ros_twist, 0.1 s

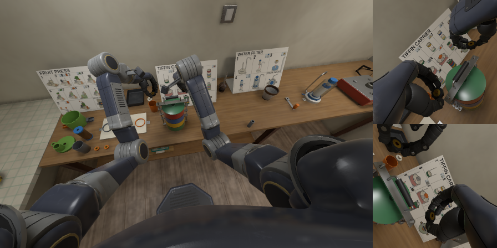R 582 -106 310, 15 -30 -94, 93 36 3, 20, tips 15 29 124, 25 65 125, 6 63 125, -10 43 56, -22 42 51. L 583 52 312, -10 -19 -98, -85 52 -1, 21, tips 14 -28 125, 23 -63 125, 6 -64 124, -10 -43 56, -22 -41 51. Base. Camera 103 -15 744, 52 -11 -84, -21 -98 0

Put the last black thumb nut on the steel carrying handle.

right_twist: {linear: {x: -0.012, y: -0.038, z: -0.070}, angular: {x: -0.01, y: -0.07, z: -0.09}}
right_gripper: {position: 0.005}
right_thumb: {thumb_x: 0.000, thumb_y: 0.000, thumb_z: 0.000}
right_index: {index_x: 0.000, index_y: 0.000, index_z: 0.000}
right_middle: {middle_x: 0.000, middle_y: 0.000, middle_z: 0.000}
right_ring: {ring_x: 0.000, ring_y: 0.000, ring_z: 0.000}
right_little: {little_x: 0.000, little_y: 0.000, little_z: 0.000}
left_twist: {linear: {x: 0.006, y: -0.031, z: -0.079}, angular: {x: 0.02, y: 0.01, z: -0.15}}
left_gripper: {position: 0.006}
left_thumb: {thumb_x: 0.000, thumb_y: 0.000, thumb_z: 0.000}
left_index: {index_x: 0.000, index_y: 0.000, index_z: 0.000}
left_middle: {middle_x: 0.000, middle_y: 0.000, middle_z: 0.000}
left_ring: {ring_x: 0.000, ring_y: 0.000, ring_z: 0.000}
left_little: {little_x: 0.000, little_y: 0.000, little_z: 0.000}
cmd_vel: {linear: {x: 0.000, y: 0.000}, angular: {z: 0.00}}
